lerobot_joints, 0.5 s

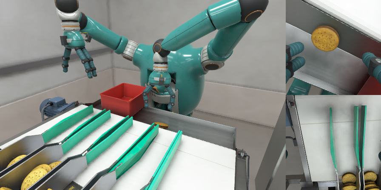R joints 142 69 -96 90 -60 97 139, 503 -203 215, 0 0 -100, 0 100 0, 126, tips 0 -75 146, 12 74 147, -12 74 147. L joints 151 55 -108 134 -73 62 33, 346 75 64, 15 4 -99, 41 -91 3, 81, tips 0 50 146, 12 -48 147, -12 -49 147. Torso joints 416. Camera 933 319 386, -80 -44 -40, -48 88 0
{"right_j1.pos": 142.4, "right_j2.pos": 69.3, "right_j3.pos": -95.8, "right_j4.pos": 89.5, "right_j5.pos": -59.6, "right_j6.pos": 96.8, "right_j7.pos": 138.6, "right_grip.pos": 100, "right_thumb_x.pos": 0.0, "right_thumb_y.pos": -74.9, "right_thumb_z.pos": 145.6, "right_index_x.pos": 11.5, "right_index_y.pos": 73.6, "right_index_z.pos": 146.7, "right_middle_x.pos": -11.5, "right_middle_y.pos": 73.6, "right_middle_z.pos": 146.7, "left_j1.pos": 151.2, "left_j2.pos": 54.7, "left_j3.pos": -108.4, "left_j4.pos": 133.9, "left_j5.pos": -72.8, "left_j6.pos": 62.3, "left_j7.pos": 33.5, "left_grip.pos": 64, "left_thumb_x.pos": 0.0, "left_thumb_y.pos": 49.8, "left_thumb_z.pos": 145.7, "left_index_x.pos": 11.5, "left_index_y.pos": -48.5, "left_index_z.pos": 146.5, "left_middle_x.pos": -11.5, "left_middle_y.pos": -48.6, "left_middle_z.pos": 146.5, "t1.pos": 415.8}

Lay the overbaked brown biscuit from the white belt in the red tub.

{"right_j1.pos": 142.5, "right_j2.pos": 69.3, "right_j3.pos": -95.8, "right_j4.pos": 89.5, "right_j5.pos": -59.6, "right_j6.pos": 96.9, "right_j7.pos": 138.6, "right_grip.pos": 100, "right_thumb_x.pos": 0.0, "right_thumb_y.pos": -74.9, "right_thumb_z.pos": 145.6, "right_index_x.pos": 11.5, "right_index_y.pos": 73.6, "right_index_z.pos": 146.8, "right_middle_x.pos": -11.5, "right_middle_y.pos": 73.6, "right_middle_z.pos": 146.8, "left_j1.pos": 148.7, "left_j2.pos": 55.3, "left_j3.pos": -111.1, "left_j4.pos": 140.5, "left_j5.pos": -84.0, "left_j6.pos": 59.1, "left_j7.pos": 22.1, "left_grip.pos": 65, "left_thumb_x.pos": 0.0, "left_thumb_y.pos": 49.8, "left_thumb_z.pos": 145.6, "left_index_x.pos": 11.5, "left_index_y.pos": -48.8, "left_index_z.pos": 146.5, "left_middle_x.pos": -11.5, "left_middle_y.pos": -49.0, "left_middle_z.pos": 146.5, "t1.pos": 415.2}
